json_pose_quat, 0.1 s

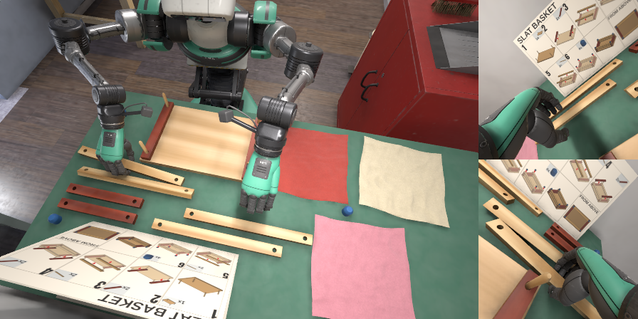R 691 -175 819, 0 0 -100, 100 -5 0, 28, tips 15 24 124, 21 70 125, 4 64 125, -12 62 122, -28 58 109. L 788 209 930, 0 0 -100, -98 18 0, 37, tips 15 -21 124, 21 -73 126, 4 -73 125, -13 -74 121, -28 -76 110. Base. Camera 1012 198 1511, -48 -4 -88, -10 99 1
{"right": {"position": [0.691, -0.175, 0.819], "rotation": [0.000, -0.725, -0.689, -0.001], "gripper": 0.028, "thumb": [0.015, 0.024, 0.124], "index": [0.021, 0.070, 0.125], "middle": [0.004, 0.064, 0.125], "ring": [-0.012, 0.062, 0.122], "little": [-0.028, 0.058, 0.109]}, "left": {"position": [0.788, 0.209, 0.930], "rotation": [0.001, 0.642, -0.767, 0.000], "gripper": 0.037, "thumb": [0.015, -0.021, 0.124], "index": [0.021, -0.073, 0.126], "middle": [0.004, -0.073, 0.125], "ring": [-0.013, -0.074, 0.121], "little": [-0.028, -0.076, 0.110]}, "base": [0.000, 0.000, 0.000]}

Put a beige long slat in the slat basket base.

{"right": {"position": [0.691, -0.175, 0.815], "rotation": [0.004, -0.725, -0.689, 0.003], "gripper": 0.009, "thumb": [0.017, 0.047, 0.118], "index": [0.021, 0.060, 0.123], "middle": [0.004, 0.063, 0.124], "ring": [-0.012, 0.064, 0.121], "little": [-0.028, 0.066, 0.109]}, "left": {"position": [0.789, 0.209, 0.929], "gripper": 0.038, "thumb": [0.015, -0.020, 0.124], "ring": [-0.013, -0.074, 0.122]}}
